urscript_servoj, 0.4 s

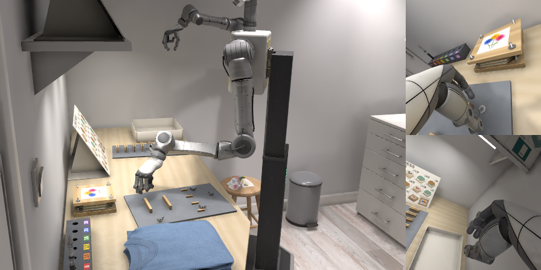R joints 52 95 -31 131 83 -71 46, 550 -367 552, 0 -1 -100, 99 17 0, 22, tips 15 32 134, 26 70 136, 7 70 135, -11 43 71. L joints -13 13 2 103 -24 -76 72, 393 512 42, 2 6 -100, -34 -94 -7, 10, tips 17 -32 122, 18 -70 124, 7 -47 80, -11 -43 71. Torso joints 905. Base. Camera -171 1937 772, 21 -93 -30, -97 -23 2
servoj([0.9007, 1.6604, -0.5327, 2.2801, 1.4552, -1.2449, 0.8031]) # right
rq_move(201) # right
set_thumb([0.015, 0.032, 0.134]) # right
set_index([0.026, 0.070, 0.136]) # right
set_middle([0.007, 0.070, 0.135]) # right
set_ring([-0.011, 0.043, 0.071]) # right
servoj([-0.2321, 0.2330, 0.0411, 1.8036, -0.4264, -1.3219, 1.2555]) # left
rq_move(229) # left
set_thumb([0.017, -0.032, 0.122]) # left
set_index([0.018, -0.070, 0.124]) # left
set_middle([0.007, -0.047, 0.080]) # left
set_ring([-0.011, -0.043, 0.071]) # left
set_torso([0.905])
set_base([0.000, 0.000, 0.0000])

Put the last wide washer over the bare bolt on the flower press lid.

rq_move(202) # right
set_thumb([0.015, 0.031, 0.135]) # right
set_ring([-0.011, 0.043, 0.072]) # right
servoj([-0.2249, 0.2247, 0.0391, 1.7263, -0.4440, -1.2584, 1.2870]) # left
rq_move(230) # left
set_thumb([0.017, -0.033, 0.122]) # left
set_base([0.000, 0.000, -0.0002])
